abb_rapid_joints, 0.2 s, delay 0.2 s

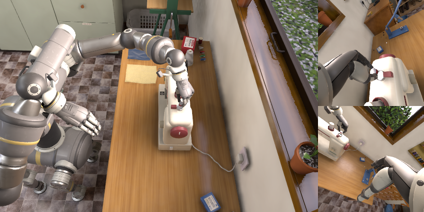R joints 157 61 -63 113 -78 115 -125, 490 -253 524, 0 0 -100, 100 0 0, 81, tips 13 -10 103, 18 89 104, 3 90 105, -11 90 102, -24 88 86. L joints 129 25 -81 67 98 -69 -7, 787 46 333, 0 0 -100, -65 76 0, 7, tips 13 -27 104, 13 -54 105, 6 -38 53, -8 -35 47, -18 -35 43. Torso joints 145. Camera 767 -627 1206, -7 59 -81, 98 17 4
T_ROB_R: MoveAbsJ [156.5,61.0,-63.2,112.8,-78.0,115.2,-125.4], vmax, fine, tool0;
T_ROB_R: g_MoveTo 80.6;
T_ROB_R: Set_thumb [12.5,-10.3,103.3];
T_ROB_R: Set_index [17.8,89.0,104.3];
T_ROB_R: Set_middle [3.3,89.6,105.3];
T_ROB_R: Set_ring [-10.6,89.9,102.2];
T_ROB_R: Set_little [-23.7,87.8,85.8];
T_ROB_L: MoveAbsJ [129.4,24.8,-80.9,66.5,98.1,-69.4,-6.7], vmax, fine, tool0;
T_ROB_L: g_MoveTo 6.6;
T_ROB_L: Set_thumb [12.9,-27.0,104.1];
T_ROB_L: Set_index [12.6,-54.4,105.0];
T_ROB_L: Set_middle [5.6,-38.0,52.8];
T_ROB_L: Set_ring [-8.0,-35.3,46.8];
T_ROB_L: Set_little [-18.4,-35.0,42.9];
Set_torso [145.5];

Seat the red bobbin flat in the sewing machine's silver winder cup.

T_ROB_L: MoveAbsJ [127.4,25.9,-81.2,69.1,96.7,-67.6,-5.8], vmax, fine, tool0;
T_ROB_L: g_MoveTo 0.0;
T_ROB_L: Set_thumb [13.7,-35.1,102.1];
T_ROB_L: Set_index [14.0,-47.0,102.7];
T_ROB_L: Set_middle [5.6,-37.5,53.5];
T_ROB_L: Set_ring [-8.1,-35.1,47.0];
T_ROB_L: Set_little [-18.2,-35.0,42.8];
